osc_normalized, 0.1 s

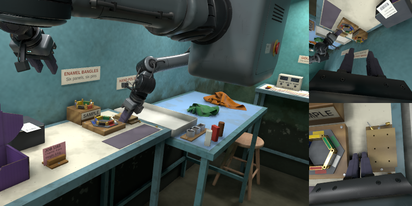R 480 -98 19, 47 4 -88, 10 -100 1, 10. L 449 304 290, 37 -63 -68, 86 50 0, 34. Base. Camera -237 770 436, 52 -81 -28, -82 -56 9

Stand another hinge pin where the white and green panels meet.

[-0.003, 0.003, -0.005, -0.002, 0.000, -0.005, 1.00, 0.000, 0.000, 0.000, 0.000, 0.000, 0.000, 0.28, 0.000, 0.000, 0.000]
